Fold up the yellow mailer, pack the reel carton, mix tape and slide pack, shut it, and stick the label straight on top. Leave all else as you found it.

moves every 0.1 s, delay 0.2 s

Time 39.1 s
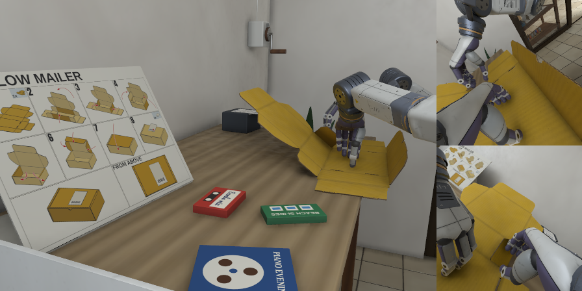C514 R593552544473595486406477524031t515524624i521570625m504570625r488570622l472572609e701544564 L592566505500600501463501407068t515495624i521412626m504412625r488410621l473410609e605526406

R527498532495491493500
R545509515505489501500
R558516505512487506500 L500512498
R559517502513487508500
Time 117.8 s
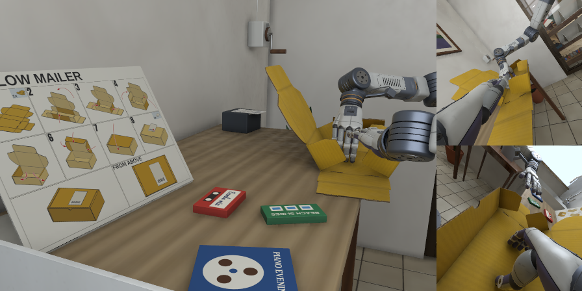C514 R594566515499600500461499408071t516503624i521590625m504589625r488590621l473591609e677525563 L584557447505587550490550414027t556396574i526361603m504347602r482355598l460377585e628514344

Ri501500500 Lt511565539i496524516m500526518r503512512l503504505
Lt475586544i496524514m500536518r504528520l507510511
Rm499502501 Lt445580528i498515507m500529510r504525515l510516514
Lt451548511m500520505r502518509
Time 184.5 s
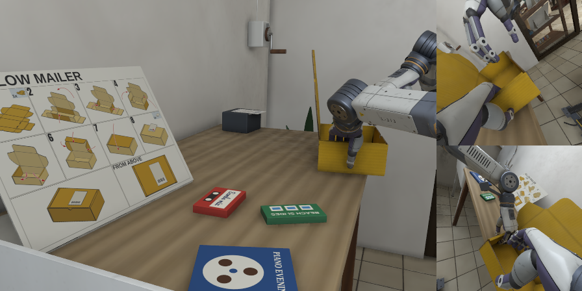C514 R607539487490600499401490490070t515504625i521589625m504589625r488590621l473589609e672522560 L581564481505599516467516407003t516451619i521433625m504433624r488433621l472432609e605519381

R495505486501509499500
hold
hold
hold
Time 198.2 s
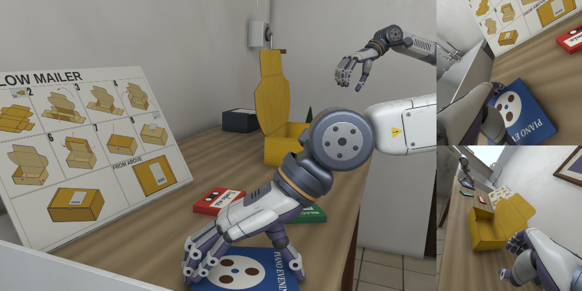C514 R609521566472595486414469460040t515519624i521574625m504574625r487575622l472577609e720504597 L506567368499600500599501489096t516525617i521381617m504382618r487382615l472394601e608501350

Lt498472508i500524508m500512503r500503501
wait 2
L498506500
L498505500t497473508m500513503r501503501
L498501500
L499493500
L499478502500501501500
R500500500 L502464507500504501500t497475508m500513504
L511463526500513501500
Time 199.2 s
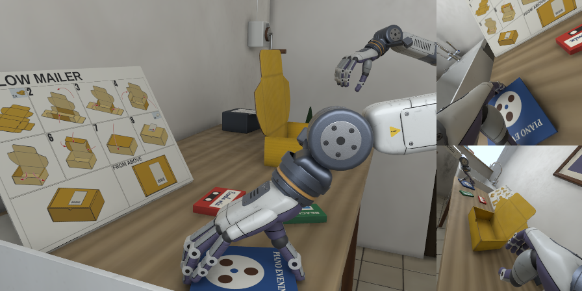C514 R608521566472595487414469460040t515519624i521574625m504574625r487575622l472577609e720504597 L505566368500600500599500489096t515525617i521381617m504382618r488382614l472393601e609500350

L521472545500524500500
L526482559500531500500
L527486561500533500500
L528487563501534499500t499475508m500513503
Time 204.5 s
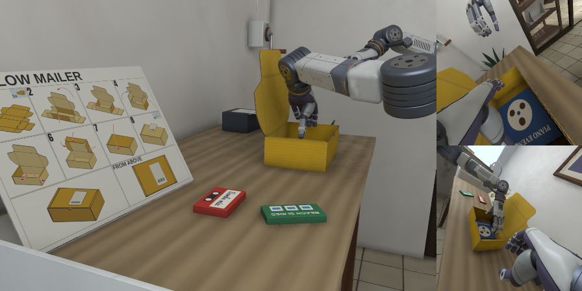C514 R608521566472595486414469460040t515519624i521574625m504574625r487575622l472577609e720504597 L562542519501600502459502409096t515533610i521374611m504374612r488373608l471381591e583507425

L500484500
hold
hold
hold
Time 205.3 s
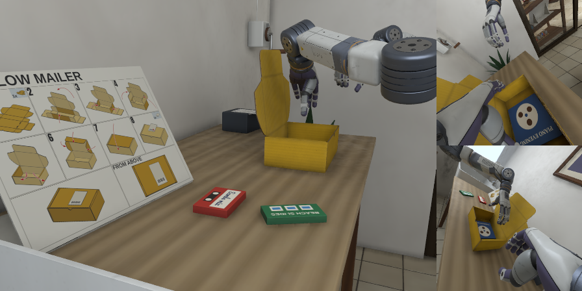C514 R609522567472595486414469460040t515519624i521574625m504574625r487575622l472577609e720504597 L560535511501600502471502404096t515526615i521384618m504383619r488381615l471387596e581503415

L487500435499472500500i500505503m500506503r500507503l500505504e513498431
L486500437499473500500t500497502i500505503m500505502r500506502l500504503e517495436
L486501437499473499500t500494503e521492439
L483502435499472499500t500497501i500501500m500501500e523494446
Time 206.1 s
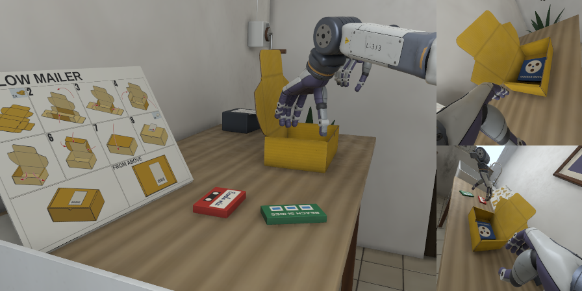C514 R609521566472595486414469460040t515519624i521574625m504574625r487575622l472577609e720504597 L543538459500600501551501414096t515510623i521398625m504396626r488394621l472396602e594500368

L448520466499472500500t500502500m500498500
L446522469500472500500t500504499
L445522470500473500500
L446521470499475500500
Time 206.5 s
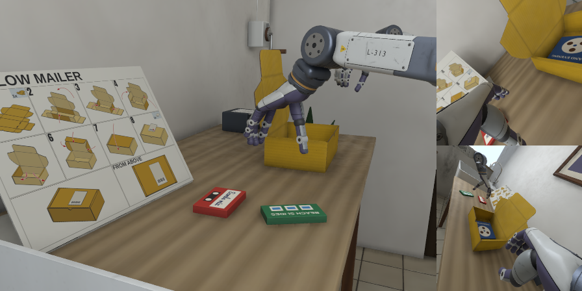C514 R608521566472595487414469460040t515519624i521574625m504574625r487575622l472577609e720504597 L523545446501600501579500439096t515512623i521395624m504395626r488394621l472396602e595501366

L445521470499481500500
L449520473499488501500
L466514482499494501500
L486506493
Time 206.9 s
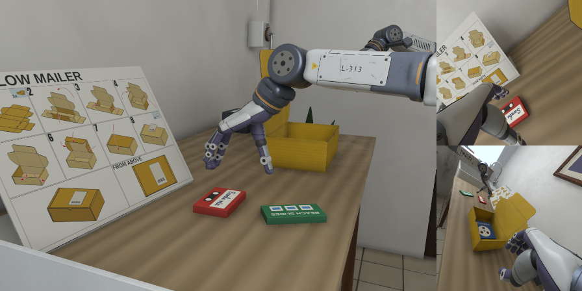C514 R608521566472595487414469460040t515519624i521574625m504574625r487575622l472577609e720504597 L504552435501600500591499458096t515512623i521395624m504395625r488394621l472396602e591504374

L498500500
hold
hold
hold
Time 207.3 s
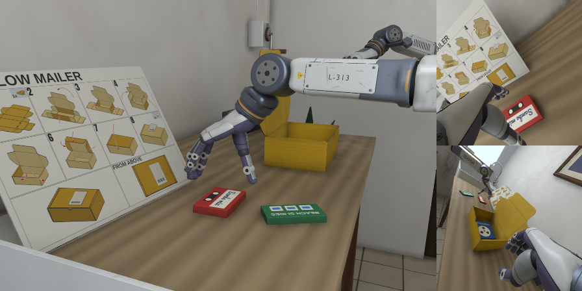C514 R609521566472595487414469460040t515519624i521574625m504574625r487575622l472577609e720504597 L501554433500600500592499460096t515512623i521395624m504395625r488394621l472396602e590505376

L499513500t500495501i500505501m500505500r500506500l500503502
L499526500e500506503
L500533499l500503502
L500527500t500493502i500503501m500499500l500502501
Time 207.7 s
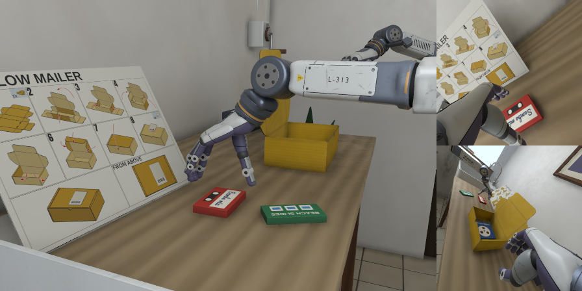C514 R609521566472595487414469460040t515519624i521574625m504574625r487575622l472577609e720504597 L500559433500600499592499460094t515508624i521399625m504399625r488399621l472398604e590506377

L500516500t500499500i500501500m500501500
L500507500t500496501i500503500m500502500
Lt500491502i500506501m500504500
Lt500503500i500499500m500499500
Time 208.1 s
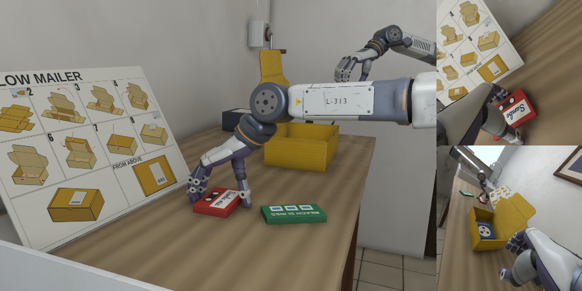C514 R608521566472595487414469460040t515519624i521574625m504574625r487575622l472577609e720504597 L500566433500600500592499460086t515503625i521403626m504400625r488400621l472402605e590508378

Li500496500m500499500
Lt500504498i500501499m500505500r500506500l500505502
L500500499i500503499m500505500
Lt500498499m500505500r500506500l500505502
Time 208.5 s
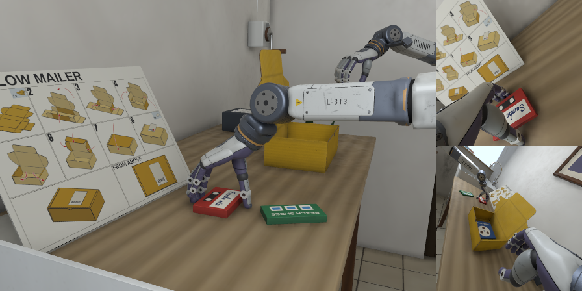C514 R608521566472595487414469460040t515519624i521574625m504574625r487575622l472577609e720504597 L500566433500600500592500460085t515504625i521404626m504403625r488403621l473406607e590509378

Lt500496500i500503500m500505500r500506500l499506501
Lt500495500i500505500m500505500r500506500l499505501
Lt500495500i500505500m500505500r500506500l499503500
Lt500496500i500504500m500505500r500506500l499499499
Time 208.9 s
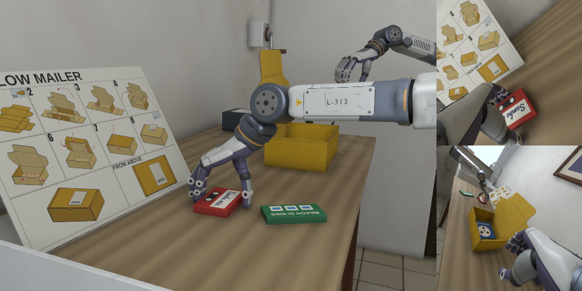C514 R608521566472595487414469460040t515519624i521574625m504574625r487575622l472577609e720504597 L500566433500600500592500460075t515499625i521409625m504409625r488411621l473417611e590509378

Lt500496500i500505500m500505500r500506500l499497498
Lt500495500i500505500m500505500r500505500l499496498
Lt499500500i500505500m500505500r500500501l499492498
Li501500500m500505500r500499500
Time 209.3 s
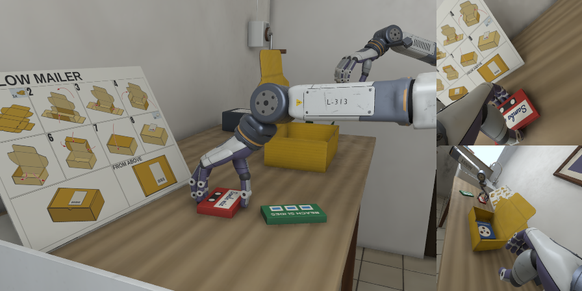C514 R608521566472595487414469460040t515519624i521574625m504574625r487575622l472577609e720504597 L500566433500600500592500460068t515496624i521413625m504414625r488416621l473418611e590509378

Lt500492500i500503500m500501500r500501500
Lt501482500i500506500m500501500
Lt502476499i500510500m500503499r500503500
Lt501478499i500511500m500505499
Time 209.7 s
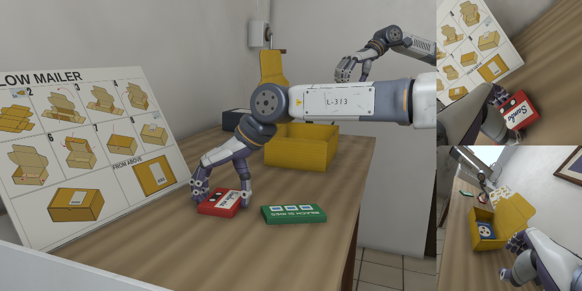C514 R608521566472595487414469460040t515519624i521574625m504574625r487575622l472577609e720504597 L500566433500600500592500460066t515496624i521414625m504415626r488415621l472410609e590509378

Li500513499m500507499
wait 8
L500497500
L500492500
L501480501
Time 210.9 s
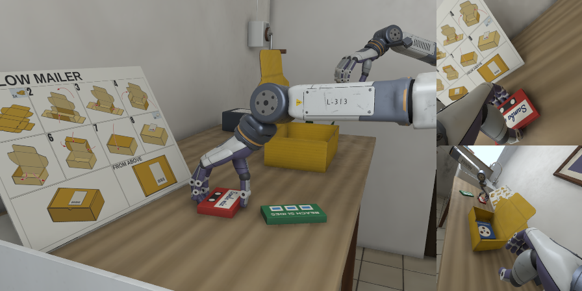C514 R608521566472595487414469460040t515519624i521574625m504574625r487575622l472577609e720504597 L500566433500600499592499460065t516494625i521415625m504415625r488416622l472410609e590508378

L503467502
L514460508
L532462517
L547468524
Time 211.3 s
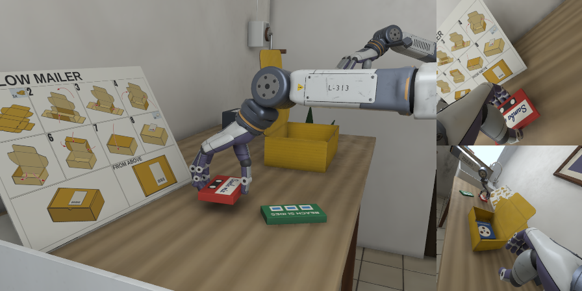C514 R608521566472595486414469460040t515519624i521574625m504574625r487575622l472577609e720504597 L504553435500600500592500460065t516495625i521415625m504415625r488416622l472410609e590505375

L554473527
L556474528500501499500e508488484
L557475529
L556475530
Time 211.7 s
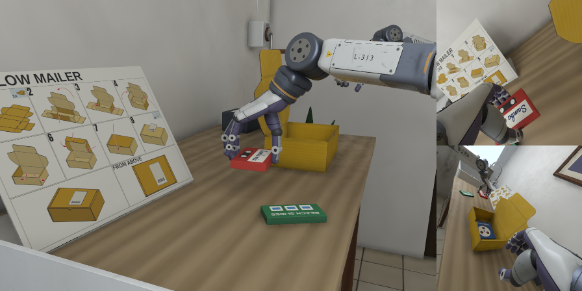C514 R608521566472595486414469460040t515519624i521574625m504574625r487575622l472577609e720504597 L522544444500600500592500460065t516495625i521415625m504415625r488416622l472410609e594501367

L554477534
L548480541
L540486550
L531491559500501499500
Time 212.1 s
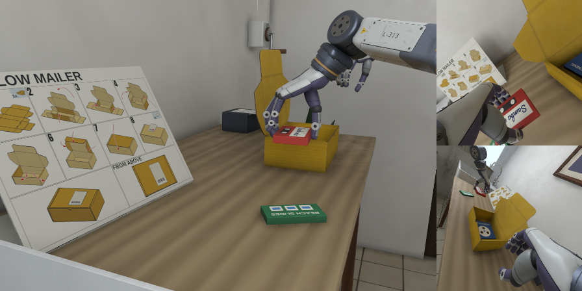C514 R609521566472595487414469460040t515519624i521574625m504574625r487575622l472577609e720504597 L543534456500600500591500459065t516495625i521415625m504415625r488416622l472410609e593499368

L523496565e475502555
L517500567t499478498r500503500e477501561
L514500568e481500564
L513501566e487502563
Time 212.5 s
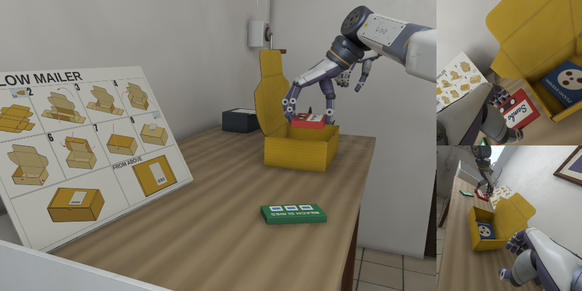C514 R608521566472595487414469460040t515519624i521574625m504574625r487575622l472577609e720504597 L553532480501600500591499459065t516494625i521415625m504415625r488416622l472410609e584500388

L513501566e492502564
L514502567e496499565
L513501566
L511500553
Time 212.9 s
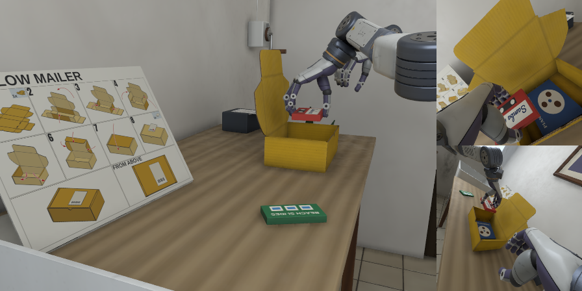C514 R608522566472595487414469460040t515519624i521574625m504574625r487575622l472577609e720504597 L560533510501600499591499459065t515495624i521415625m504415625r488415622l472410609e581500414

L506500528
L502499507
Lt501478498i499511499
hold
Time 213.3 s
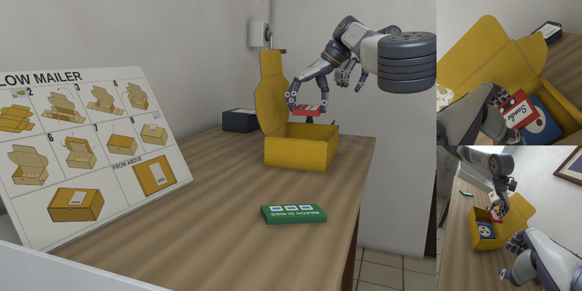C514 R608521566472595487414469460040t515519624i521574625m504574625r487575622l472577609e720504597 L562533520501600499591499459065t515495624i521415625m504415625r488415622l472410609e582500428

L500504500
L501520501
L501539500
L501549499
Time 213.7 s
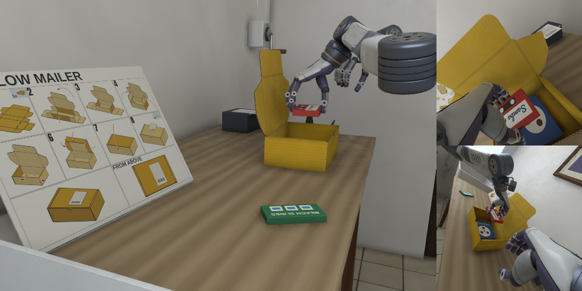C514 R609521566472595486414469460040t515519624i521574625m504574625r487575622l472577609e720504597 L562537520501600500591499459065t515494624i520414625m504415625r487416622l472410609e582501427

L501547499e504520496
L501539500
L501534500
L500527500
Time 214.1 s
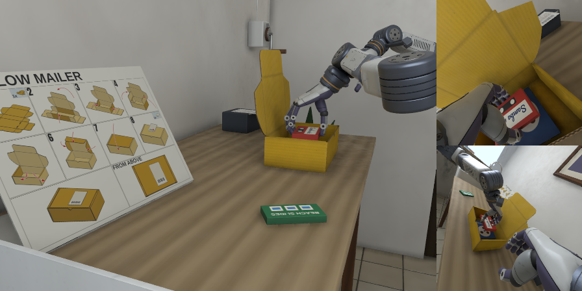C514 R608521566472595487414469460040t515519624i521574625m504574625r487575622l472577609e720504597 L563555520501600500591499459065t515494624i520414625m504415625r487416622l472410609e584509426

L500520500
L500510500
hold
hold
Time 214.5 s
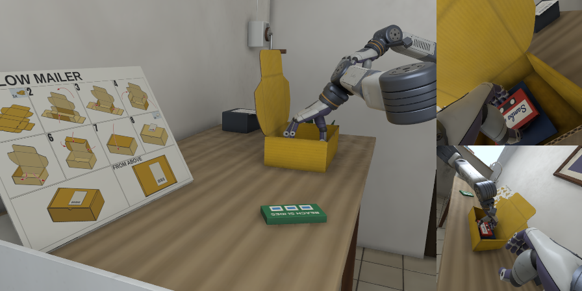C514 R608521566472595487414469460040t515519624i521574625m504574625r487575622l472577609e720504597 L563562520501600500591499459065t515494624i520414625m504415625r487416622l472410609e585514426

Lt500484499i500509500m500505499
L500500501t500495500i500503500m500502500r500501500
Lt500501500i500499500m500499500r500499500l500499500
L500498500t500503500i500497500m500497500r500496500l500497499
L500489500t500504500i500495500m500494500r500494500l500495498
L500477500t500509500i500489500m500489500r500488500l500493497
